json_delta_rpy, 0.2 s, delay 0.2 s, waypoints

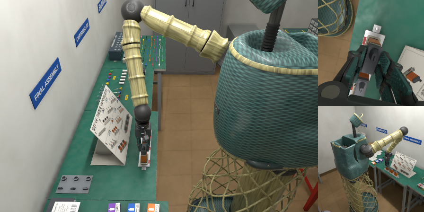R 510 -146 118, 0 0 -100, 99 -12 0, 30. Base. Camera 536 809 1104, -9 -79 -60, -99 11 0

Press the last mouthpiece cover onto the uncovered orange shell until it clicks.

{"arm": {"position": {"x": 0.1, "y": -0.1, "z": -8.0}, "rotation": {"roll": -0.2, "pitch": 0.1, "yaw": 0.3}, "grip": 0.15}}
